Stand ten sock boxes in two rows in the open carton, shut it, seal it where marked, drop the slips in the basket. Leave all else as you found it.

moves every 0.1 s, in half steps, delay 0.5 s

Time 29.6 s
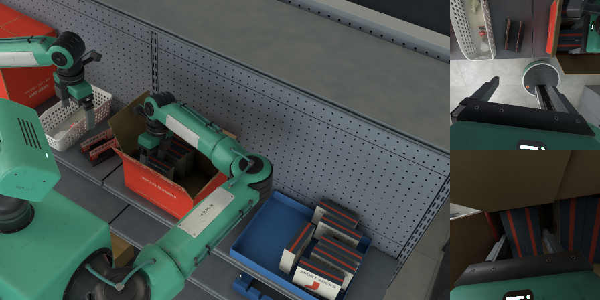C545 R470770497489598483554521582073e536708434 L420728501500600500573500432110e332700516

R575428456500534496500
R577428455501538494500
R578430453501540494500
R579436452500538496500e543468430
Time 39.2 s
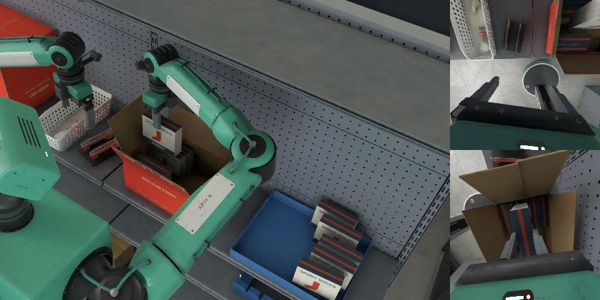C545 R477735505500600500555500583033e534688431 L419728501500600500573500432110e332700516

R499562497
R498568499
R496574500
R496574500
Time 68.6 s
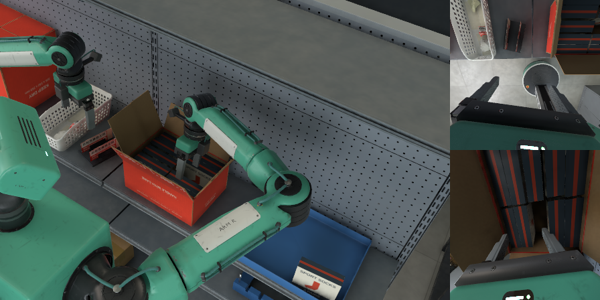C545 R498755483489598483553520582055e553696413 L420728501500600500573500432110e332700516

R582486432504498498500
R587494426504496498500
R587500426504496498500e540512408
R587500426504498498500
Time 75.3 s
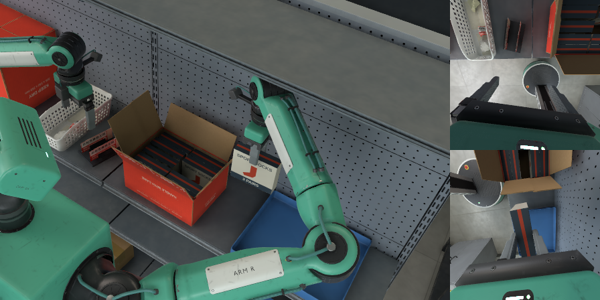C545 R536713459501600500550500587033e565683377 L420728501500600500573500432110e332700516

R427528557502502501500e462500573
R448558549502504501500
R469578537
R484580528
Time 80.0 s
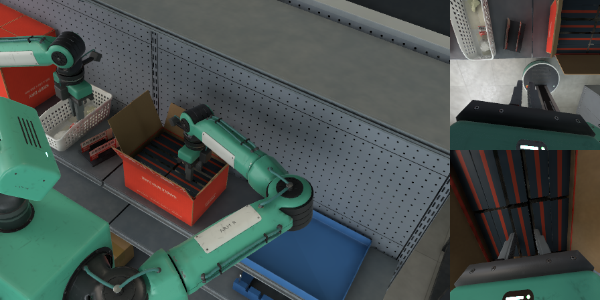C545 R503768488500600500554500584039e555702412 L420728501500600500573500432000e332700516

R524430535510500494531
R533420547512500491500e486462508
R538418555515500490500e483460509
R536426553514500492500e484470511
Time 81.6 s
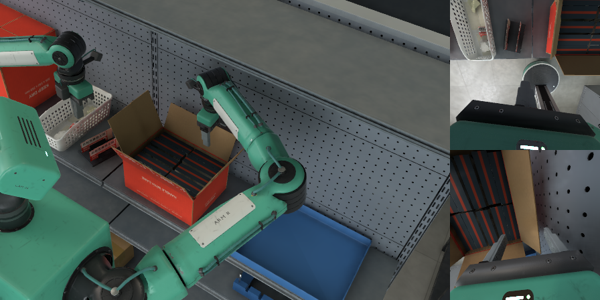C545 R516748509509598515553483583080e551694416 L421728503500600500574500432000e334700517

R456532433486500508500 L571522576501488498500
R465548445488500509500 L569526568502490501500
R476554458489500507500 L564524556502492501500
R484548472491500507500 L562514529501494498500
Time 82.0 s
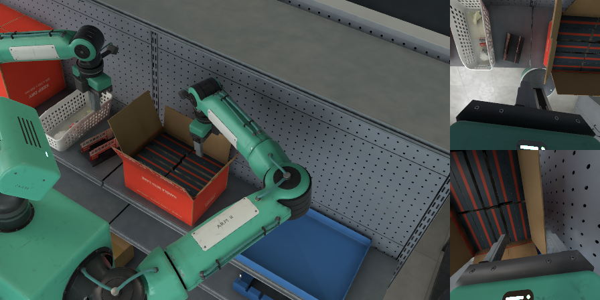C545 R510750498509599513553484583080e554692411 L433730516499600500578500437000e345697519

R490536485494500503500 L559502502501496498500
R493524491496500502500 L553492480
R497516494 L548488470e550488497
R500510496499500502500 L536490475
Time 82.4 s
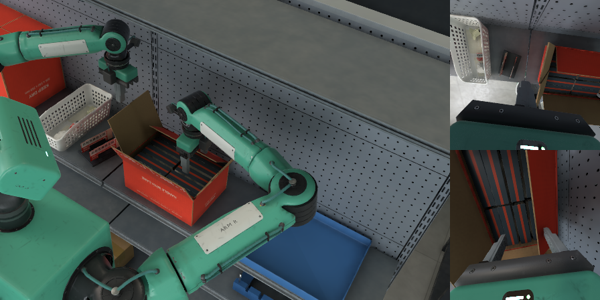C545 R502757486503600505554494584080e556697409 L447735532499600499582500443000e359699522

R499506497 L525494482
L510496492
hold
hold
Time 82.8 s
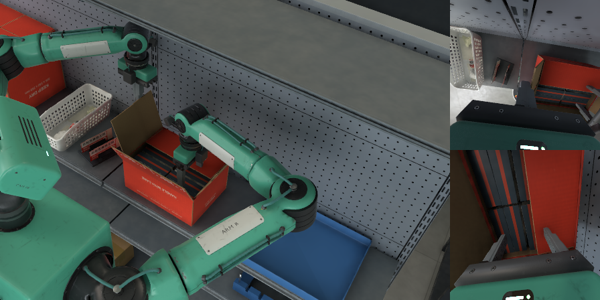C545 R500765484501600501554499584080e556700409 L459736532499600499584500445000e370698522

L499498497
hold
L502498497
L504498498
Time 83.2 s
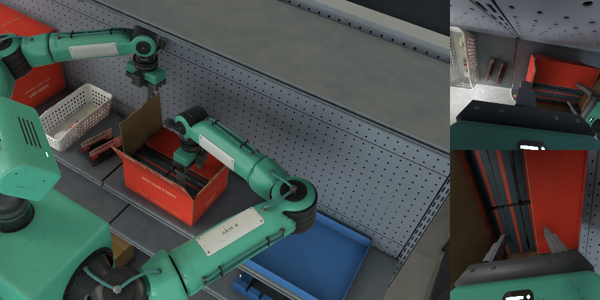C545 R500765483501600501554499584080e557701409 L464735529500600500584500445000e373697521

hold
hold
hold
L511498490
L525498482
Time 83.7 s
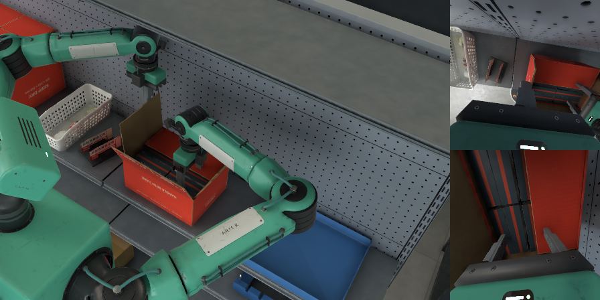C545 R500765483501600501554498584080e557701409 L464735529500600500584500445000e373697521

L543506470
L555516462
L556534461
L550550462e547518495
L538562471501498498500
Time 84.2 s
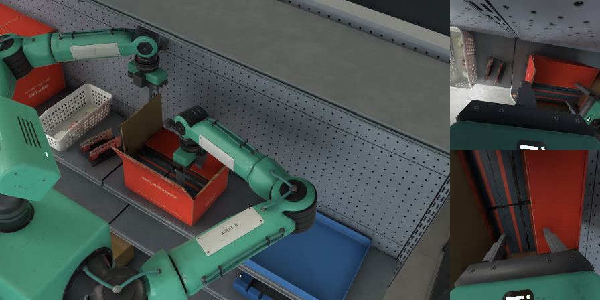C545 R500765483501600501554498584080e557701409 L466734527500600500584500445000e376697521

L526566480
L512568491
L503566495
L498556499
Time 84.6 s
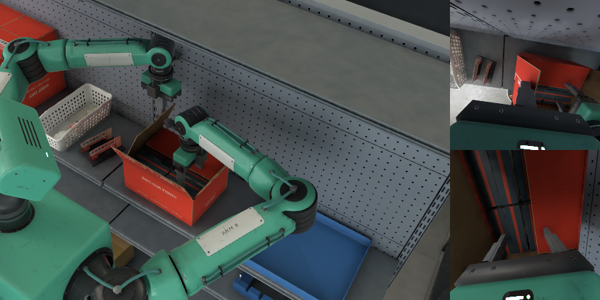C545 R500765483501600501554499584080e557701409 L478741520499600500584500445000e386699520

L498542499
L498526499e504512500
R499500497 L499516497e503502499
R502484497e498490499 L498510499e504502500
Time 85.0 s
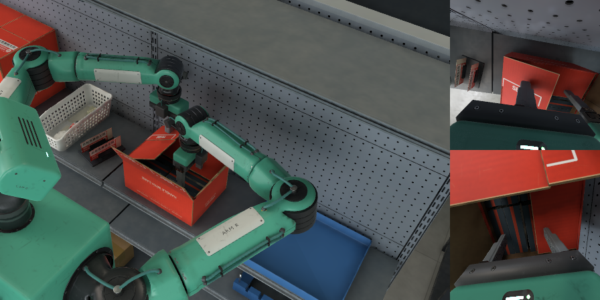C545 R500765483501600501554499584080e557700409 L481755518500600500584500446000e389706521

R506462494500500504500e504484489 L498504499
R517430487506500510500e517478463
R530412476510500518460e531482435
R544400468515500522460
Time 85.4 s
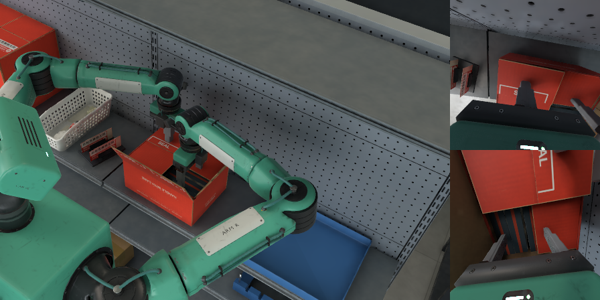C545 R500765483501600501554499584080e557701409 L481762518500600500584500446000e388709521

R549404464515500525460
R554410460517500526460
R557424454515500525460
R564446450514500524500e529520399
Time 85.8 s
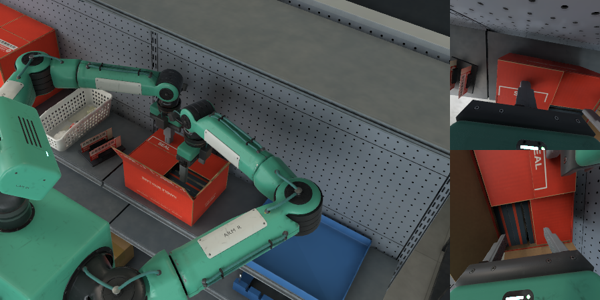C545 R504753481494600505554500584066e560696401 L481763518500600500584500446000e388709521

R568472447513500521500e523526402
R559504456510500515500e517534420
R540532468505500507500e510532448
R507550492
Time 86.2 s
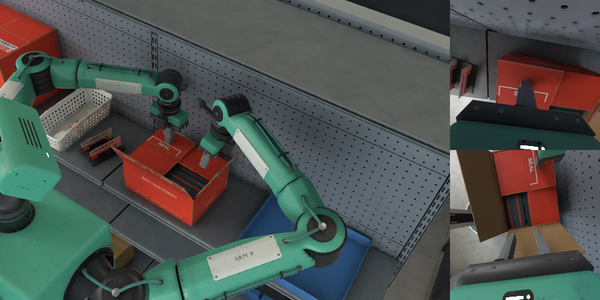C545 R515735473476596516554500584040e568697381 L481763518500600500584500446000e388709521

R480554511
R453534528
R439510536
R428496544e489486570
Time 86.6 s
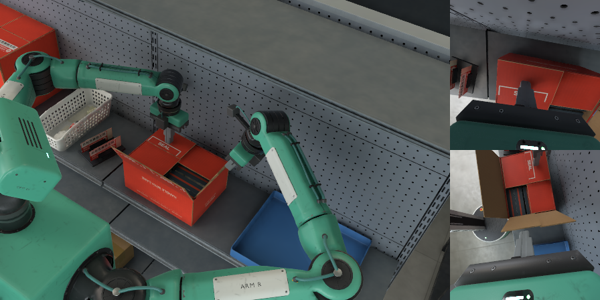C545 R527735464465591523554500584000e572703363 L482763518500600500584500446000e388709521

R425498544e487486569
R429512542e485496570
R434534538e485510565
R447554531502500501500e487520553
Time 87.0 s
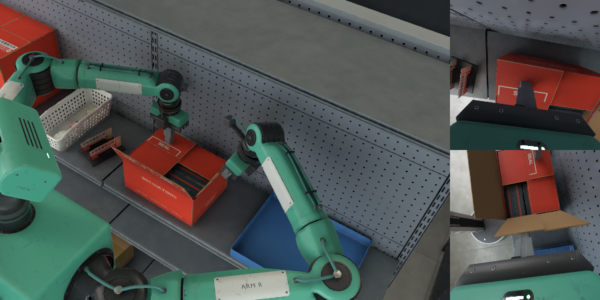C545 R518742470465591523554500584000e571705369 L482763518500600500584500446000e388709521

R458566524e490524541
R473568514
R487562506
R495544501
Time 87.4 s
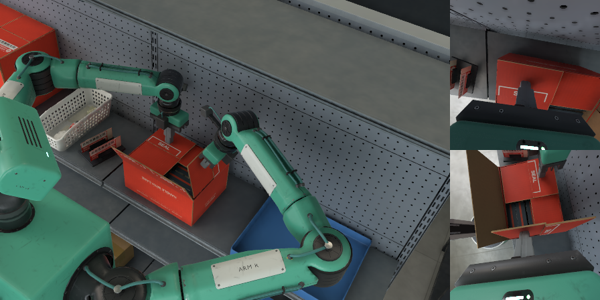C545 R506745477465591523554500584000e569704383 L482763518500600500584500446000e388709521

R496530500
R496516500
hold
R498502499
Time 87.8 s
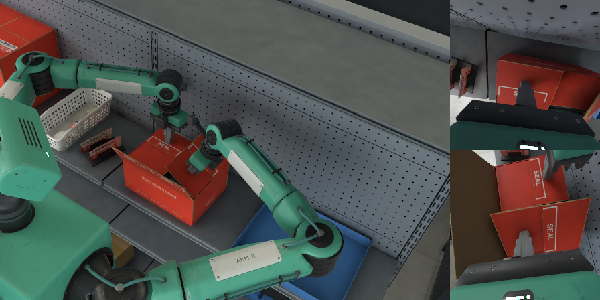C545 R500759481465591523554500584000e568709388 L481763518500600500584500446000e388709521

hold
hold
L502498497
L507498492500500500540
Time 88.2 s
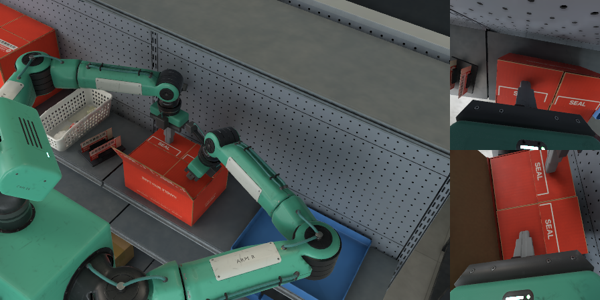C545 R500763481465591523554500584000e568712389 L481763518500600500584500446000e388709521

L518496485500502500540
L526496480500502500540
L529498478500500500540
L529500478500500500540
L526500480500500500523
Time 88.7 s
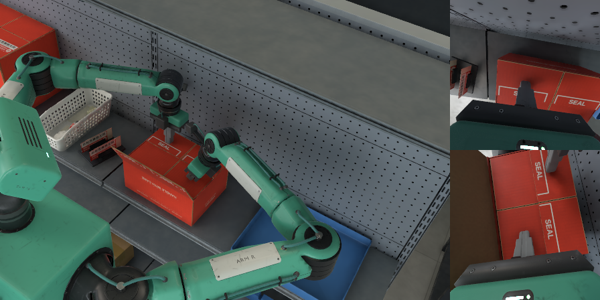C545 R500763481465591523554500584000e568712389 L482763518500600500584500446000e389709521

R498496499 L521502484
R496482495 L510504492
R493462491 L503506495
R485436478e501468491
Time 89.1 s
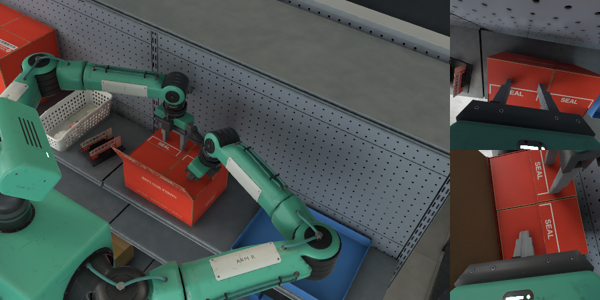C545 R500763481465591523554500584000e568712389 L487763514500600500584500446077e395709519

R478416462e501454482 L499506497
R472408449
R468414440
R460430430
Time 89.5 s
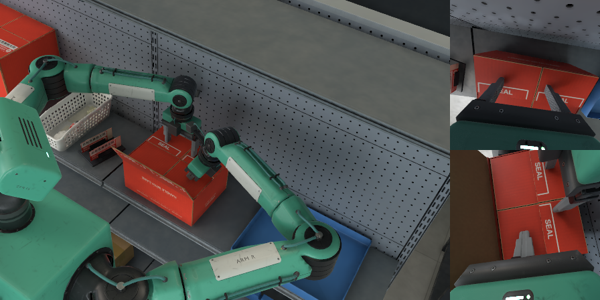C545 R499761481465591523554500584000e568710388 L491763512500600500584500446089e398710518

R452452421
R451478422e505484473
R454500432e503490479
R468524456e504504489
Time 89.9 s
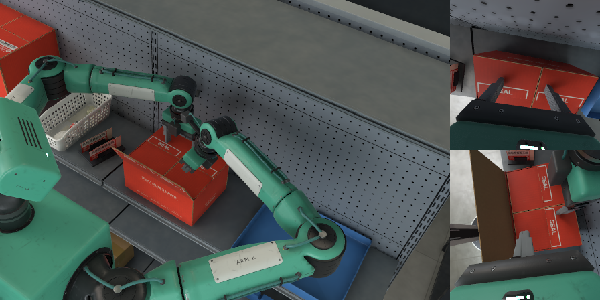C545 R495745473465591524555499584000e568701383 L491763512500600500584500446089e398710518

R485538482e503514499
R505538512
R518528536
R532512556
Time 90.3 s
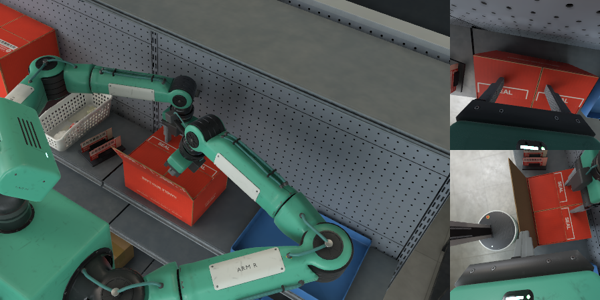C545 R486737457465591524555499584000e569697377 L491763512500600500584500446089e398710518

R540502565
R544502567
R540510565e494510529
R537528559e493512528
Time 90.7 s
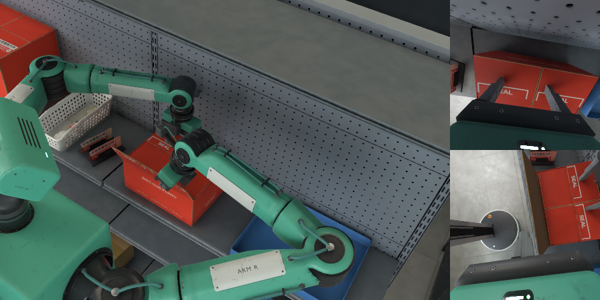C545 R485744457465591523554500584000e569700378 L491763512500600500584500446089e398710518

R532542551
R526550538
R520552530
R512548519
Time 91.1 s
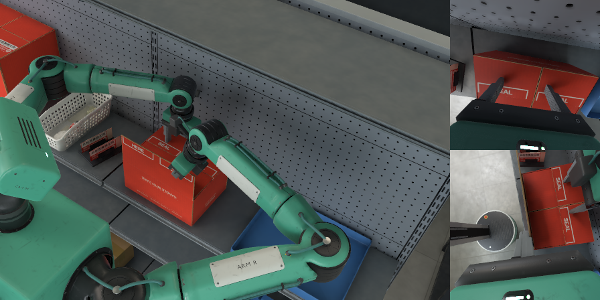C545 R492745469464591523554500584000e568703383 L491763512500600500584500446089e398710518

R506538510
R502526504
R501516503
R502510501
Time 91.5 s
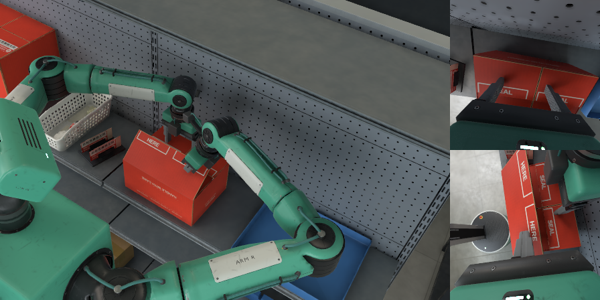C545 R499754479464591523554500584000e568708387 L491763512500600500584500446089e398710518

R500506500
hold
hold
hold
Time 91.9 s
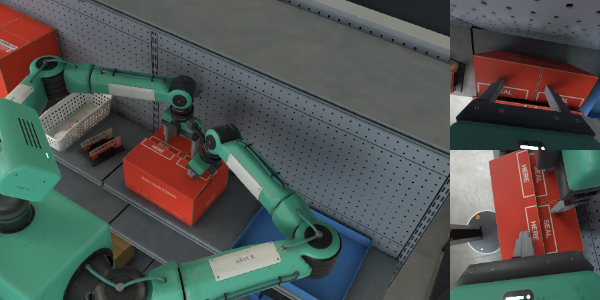C545 R500761481465591523554500584000e568711388 L491763512500600500584500446089e398710518

hold
hold
R497500501
hold
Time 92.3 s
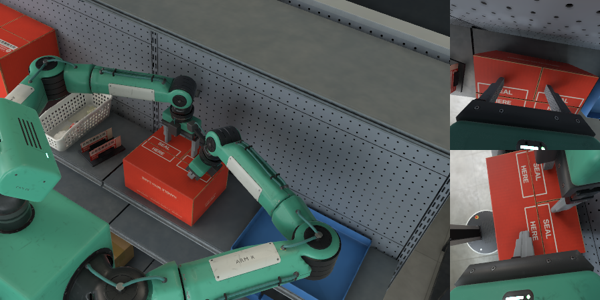C545 R500763482465591523554500584000e568711389 L491763512500600500584500446089e398710518

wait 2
L499492497
R498498499 L496472500500498500500e498482499
R498486496501498498500 L482442503500490500500e490466501
R492474490501496494500 L465418508500484500520e475458504
R478458473505488484500 L449406512500476500500e459458506
R464450458509480473526 L437406516500470500500e448456506
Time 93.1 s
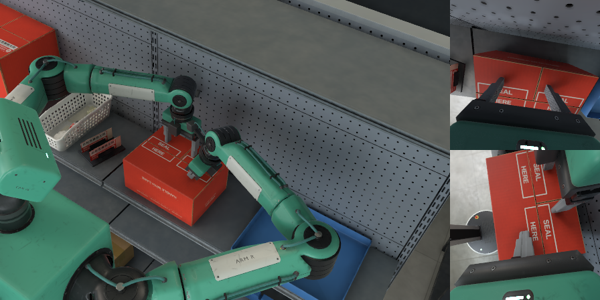C545 R500763482465591523554500584000e567711389 L491763511500600500584500446089e399710518

R451450441513470461500 L426420519500466500500
R441460435515464451500e482434522 L417440519500466500500
R427474450517460447500e464428553 L407470520500468500500
R417486475515460446500 L403492519500470500500
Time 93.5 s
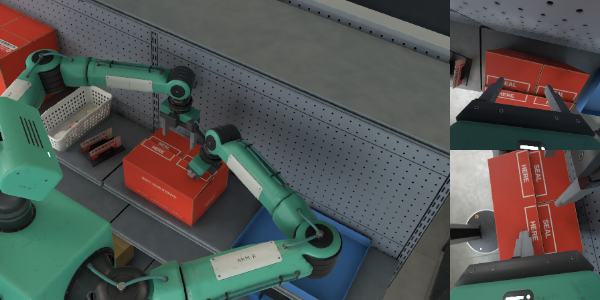C545 R500759481467591523552498585000e567708389 L487750512500600500588500453104e393702519

R407500504515458446500 L418506517500476500500
R402510524517458447500 L445506512500484500500
R397518533518458446500 L475504504
R396518534518458446500e358452628
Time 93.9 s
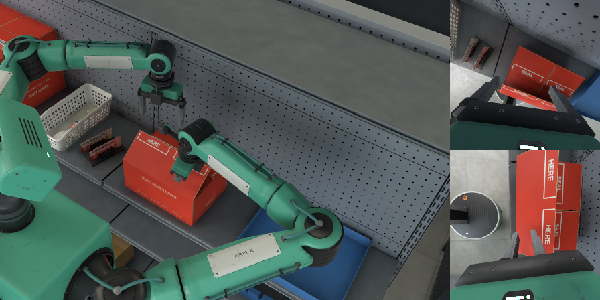C545 R490750469489596527529477593026e563694393 L472736516500600500597500475110e377696521

R397518537518458446500e345456613 L500498496
R402522537517460447500
R410536542517458447500
R423550545517458447500
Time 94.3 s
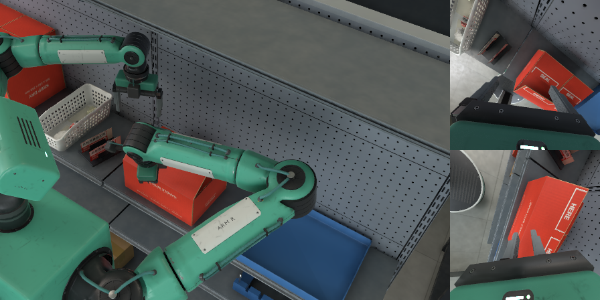C545 R471751471515591539488462592026e544683419 L457736520501600500599499490110e365697522

R437564549520458447500
R445574551520458447500e387560554
R450576550518460450500e427598550
R456570544515464455500e453610540
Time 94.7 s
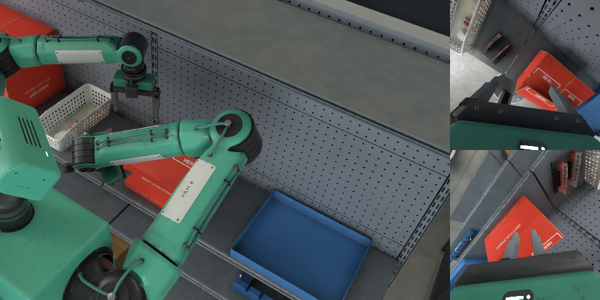C545 R450756480534575557448465578026e511676440 L457736520500600500599500490110e365697522

R467552532510474467500e471588525
R479534520508484479500e489566515
R490516508504492489500e500540507
Re503512502
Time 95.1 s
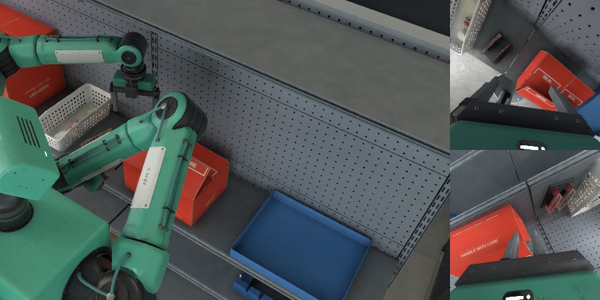C545 R437769491539551576417483554026e487687452 L457736520500600500599500490110e366697522

hold
hold
hold
hold
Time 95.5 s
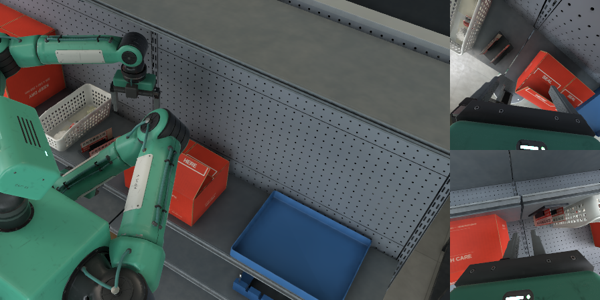C545 R430779497535538586408500538026e483701455 L457736520500600500599500490110e366697522

R502500497
hold
R502498497
R502498497
hold
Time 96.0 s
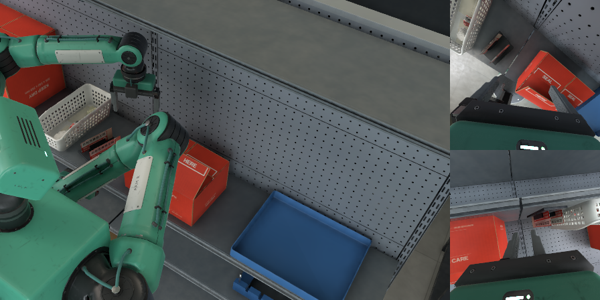C545 R430780497535537586407500538026e483700455 L457736520500600500599500490110e366697522

hold
Re513512501
Re527532502
Re537546501
Re531540499
hold
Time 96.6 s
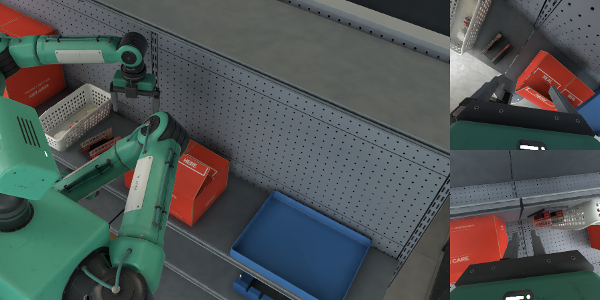C545 R431780497535537586407500538026e483701455 L457736520500600500599500490110e366697522

R501496498
hold
hold
hold
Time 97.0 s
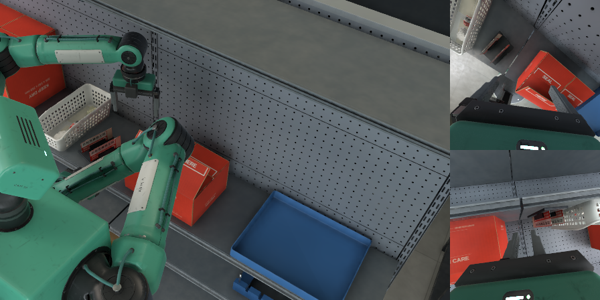C545 R431780497535538586407500538026e488708456 L457737520500600500599500490110e366698522

B500501500
B500510500
B500524500
B500538500
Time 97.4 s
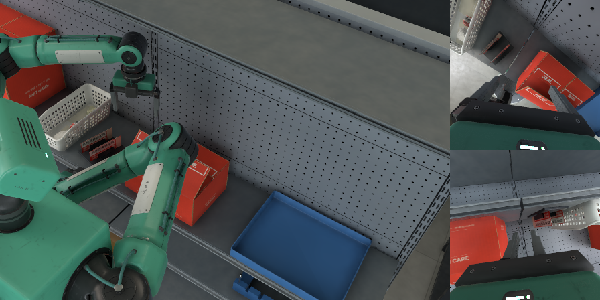C545 R431780497535537586407500538026e489708456 L457736520500600500599500490110e366697522

B500541500
B500534500
B500518500
hold
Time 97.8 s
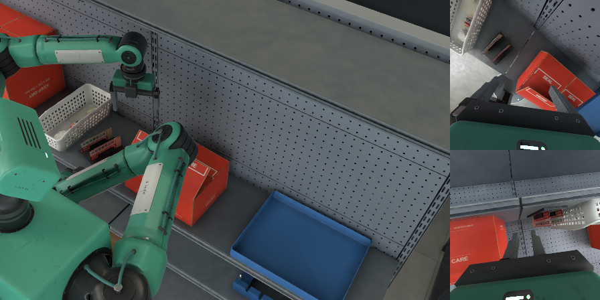C545 R428779499535537586407500538026e485708458 L455736521500600501599500490110e362697524

L517494487501500503500
hold
L492500502
hold
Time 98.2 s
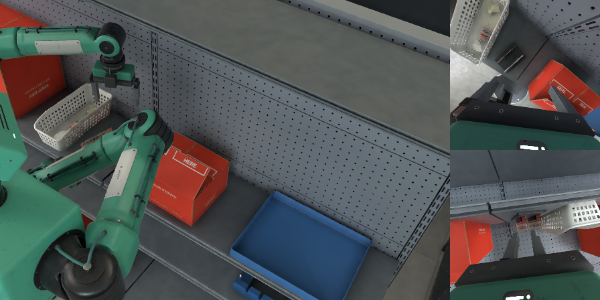C545 R414780508535538586407501538026e474708465 L440737531501600500599499490110e350697531

hold
hold
hold
hold
